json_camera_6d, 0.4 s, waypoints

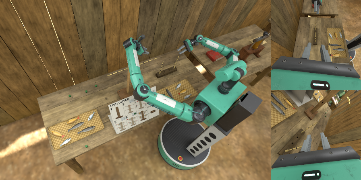R 413 -362 1694, -82 56 9, -51 -66 -55, 30. L 89 -313 1453, 63 8 78, 37 85 -39, 30. Base. Camera 1481, 8 -54 -84
{"right": {"position": [0.413, -0.362, 1.694], "rotation": [0.251, 0.503, -0.827, -0.507, -0.660, -0.555], "gripper": 0.030}, "left": {"position": [0.089, -0.313, 1.453], "rotation": [0.688, -0.527, -0.498, 0.367, 0.846, -0.388], "gripper": 0.030}, "base": [0.000, 0.000, 0.000]}

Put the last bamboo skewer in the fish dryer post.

{"right": {"position": [0.412, -0.361, 1.694], "rotation": [0.251, 0.503, -0.827, -0.508, -0.659, -0.555], "gripper": 0.030}, "left": {"position": [0.088, -0.312, 1.453], "rotation": [0.688, -0.527, -0.499, 0.367, 0.846, -0.387], "gripper": 0.030}, "base": [-0.024, -0.052, -0.001]}
